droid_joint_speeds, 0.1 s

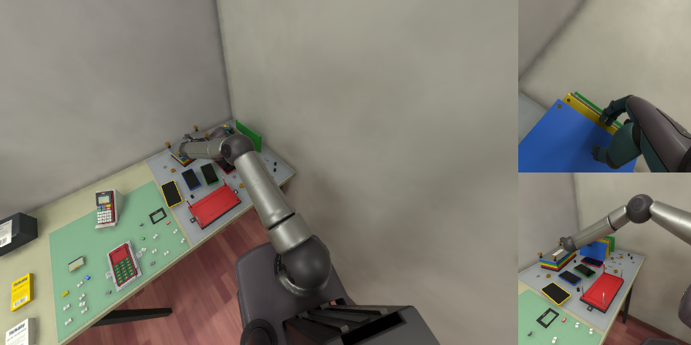R joints -15 76 29 50 72 -96 -58, 739 88 972, 31 -61 -73, 33 -65 68, 40, tips 15 19 124, 24 74 125, 7 74 125, -10 40 66, -22 39 60. Torso joints 721. Base. Camera 15 134 1598, 58 -17 -80, -28 -96 0

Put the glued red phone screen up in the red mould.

[0.00, 0.04, 0.00, 0.00, -0.01, 0.00, 0.04, 0.59, 0.000, 0.000, 0.000, 0.000, 0.000, 0.000, 0.000, 0.000, 0.000, 0.000, 0.000, 0.000, 0.000, 0.000, 0.000, 0.000, 0.000, 0.000, 0.00]
